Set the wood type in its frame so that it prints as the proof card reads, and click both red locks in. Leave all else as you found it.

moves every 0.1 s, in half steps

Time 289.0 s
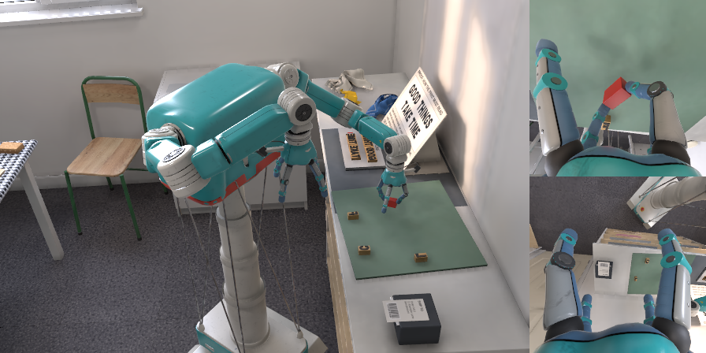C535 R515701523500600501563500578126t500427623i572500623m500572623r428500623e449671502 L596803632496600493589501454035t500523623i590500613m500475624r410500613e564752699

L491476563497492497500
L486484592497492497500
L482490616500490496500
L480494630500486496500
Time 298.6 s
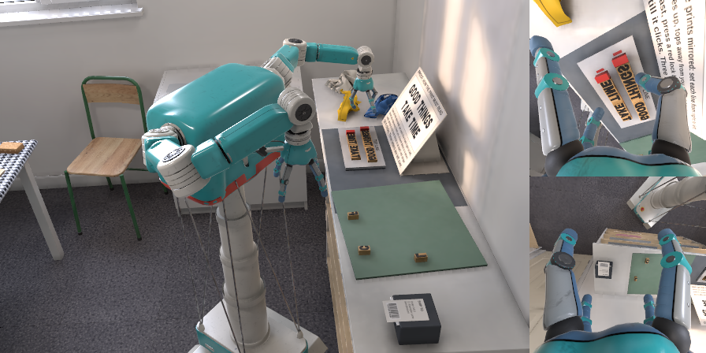C535 R515701523500600501563500578126t500427623i572500623m500572623r428500623e449671502 L591781766500600500594500534065t500540623i594500610m500461624r404500609e519714758

L502492501500498500500
hold
hold
hold
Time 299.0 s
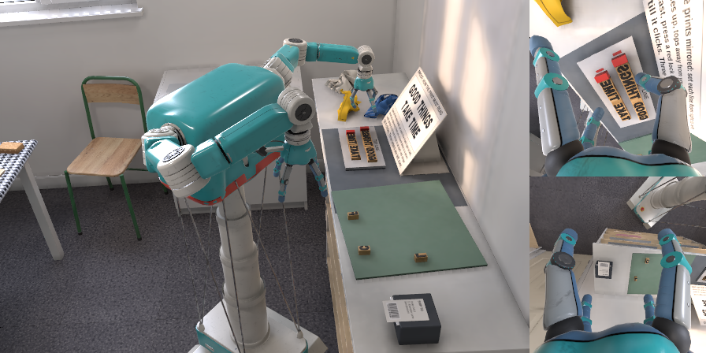C535 R515701523500600501563500578126t500427623i572500623m500572623r428500623e449671502 L591780766500600500594500535065t500540623i594500610m500461624r404500609e520714758

hold
hold
hold
hold
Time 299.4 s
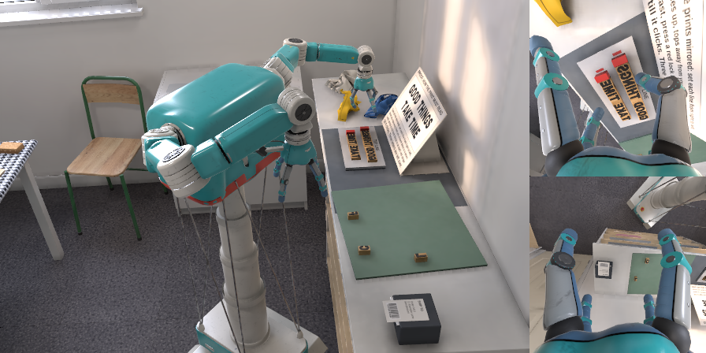C535 R515701523500600501563500578126t500427623i572500623m500572623r428500623e449671502 L591780766500600500594500535065t500540623i594500610m500461624r404500609e520714758

done
